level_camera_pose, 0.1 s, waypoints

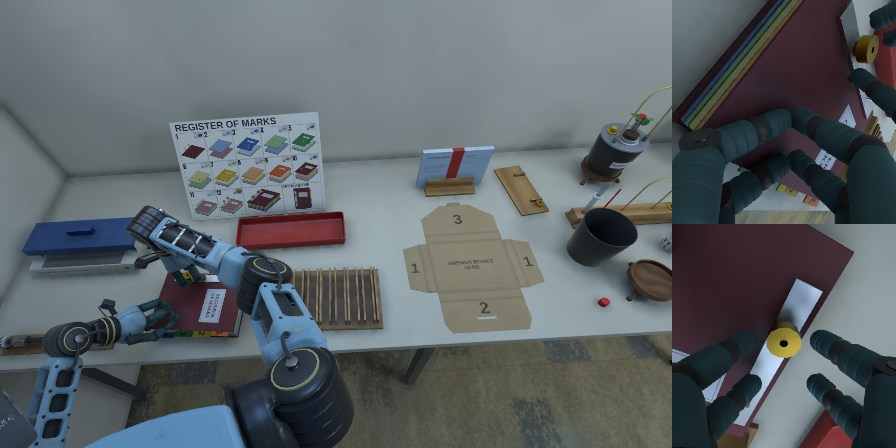R -406 839 458, 8 100 3, -39 0 92, 35, tips 19 -25 131, 19 26 131, -19 25 131, -19 -25 131. L -446 854 341, 48 73 49, 51 -69 52, 0, tips 19 9 131, 19 -3 126, -19 -2 126, -19 10 131. Base. Camera 909, -3 81 58, 100 3 0
R399710365508600503461500592035t500500500i500500500m500500500r500500500 L388714335548573549551431552000t500500500i500500500m500500500r500500500 B500500500

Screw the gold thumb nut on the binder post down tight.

R397710367505600507413501549035t500500499m500499500r500501500 L389715335548573549551431552000t500499500i500493503m500494502r500495498
